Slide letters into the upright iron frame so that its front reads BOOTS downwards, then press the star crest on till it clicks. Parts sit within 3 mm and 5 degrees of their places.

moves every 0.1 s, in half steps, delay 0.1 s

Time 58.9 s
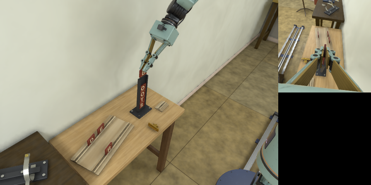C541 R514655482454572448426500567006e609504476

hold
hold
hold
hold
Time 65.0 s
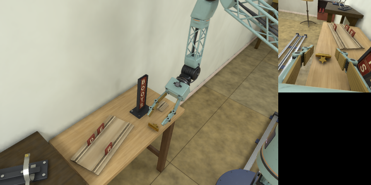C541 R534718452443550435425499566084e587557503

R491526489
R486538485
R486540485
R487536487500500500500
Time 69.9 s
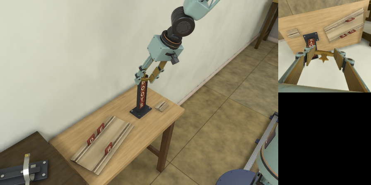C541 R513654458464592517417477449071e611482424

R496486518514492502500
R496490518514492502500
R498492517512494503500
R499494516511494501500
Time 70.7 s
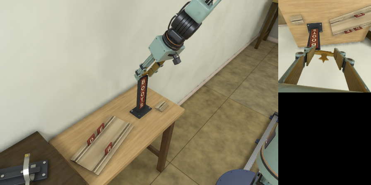C541 R512652464459587529423485438071e611482422

R502506519514492502500
R504510525517492502500
R506514528520490503500
R506518531520490503500
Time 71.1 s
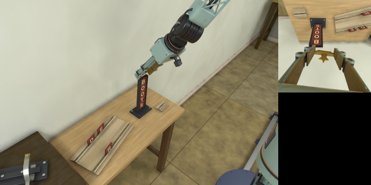C541 R513654469456583535428491432071e609483423

R508530537520490503500
R510540543518492501500
R508544534511494501500
R506540518506498501500
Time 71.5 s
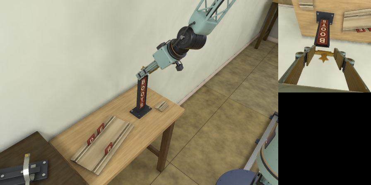C541 R515659476453578541432498426071e604487426

R503526508
hold
hold
hold
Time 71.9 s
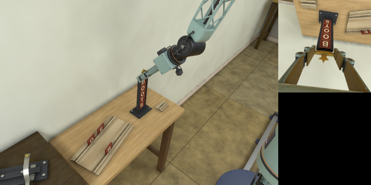C541 R515665478452577543433500426071e599491429

R500500500
R500502500501500502500
R500506500502500503500
R497510500
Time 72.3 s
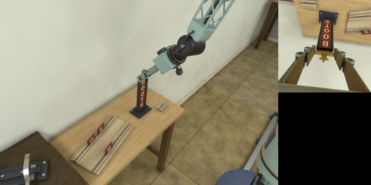C541 R515665478452576543433499426071e599492429

R500512500
R500512500
R500512500
R500510500
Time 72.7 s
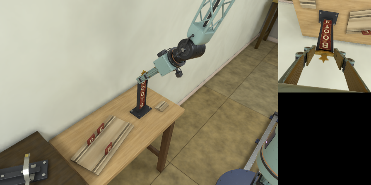C541 R515667478451576544433499426071e597493429

R500512500
R500518500
R500522500
R500524500
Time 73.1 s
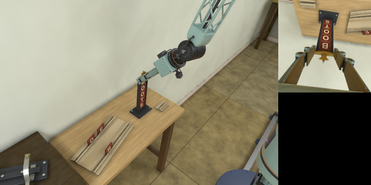C541 R515668478451575544433500426071e596494429

R498500501499500498500
hold
R498502501
R500502500500500500500
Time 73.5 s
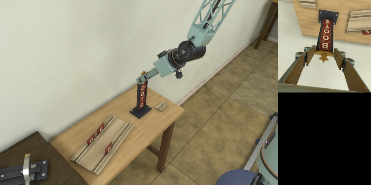C541 R515668478451575544433500426071e596494429

hold
hold
R500514500499500498500
R500526500
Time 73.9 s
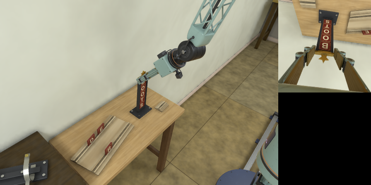C541 R515668478451575544433500426071e596494429

R500528500
R500528500
hold
hold
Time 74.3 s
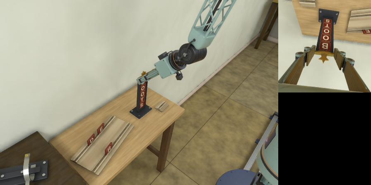C541 R515668478449573546433500426072e594495429

R498512501
R498500501
R498498501
hold
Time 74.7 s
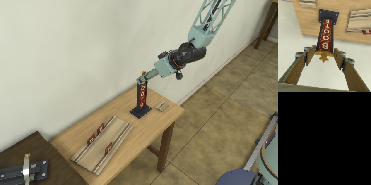C541 R515668478451575544433500426072e596494429

R499498498
hold
R497498500500500500523
hold
hold
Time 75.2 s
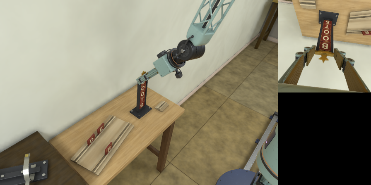C541 R515668478451576544433500426074e596494429

R502500499
hold
hold
R502498499
R508482494
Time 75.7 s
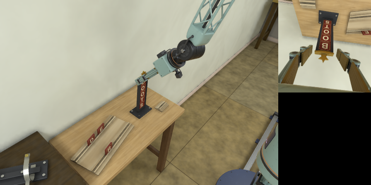C541 R515668478451576544433500426095e596494429

R516462485
R527438476
R532426473
R532422473
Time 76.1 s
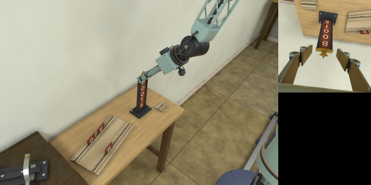C541 R519659475451575544433500426095e607485424

R526428475
R520444480
R516458485
R510476493
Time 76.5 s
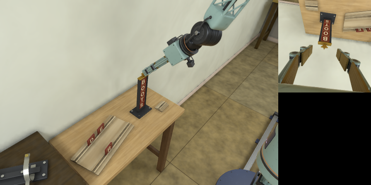C541 R524645470451575544433500426095e620476419

hold
hold
hold
hold
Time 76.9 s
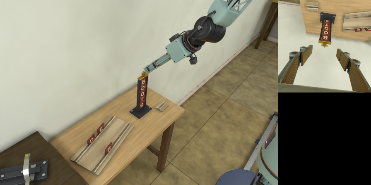C541 R525643469451576544433500426095e621476418

hold
hold
hold
hold
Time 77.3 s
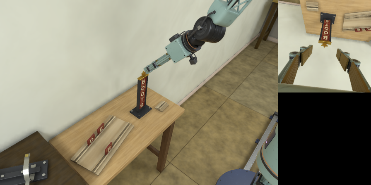C541 R525643469451576544433500426095e621476418

hold
hold
hold
hold
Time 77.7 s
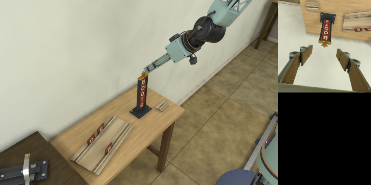C541 R525643469451576544433500426095e621476418

done
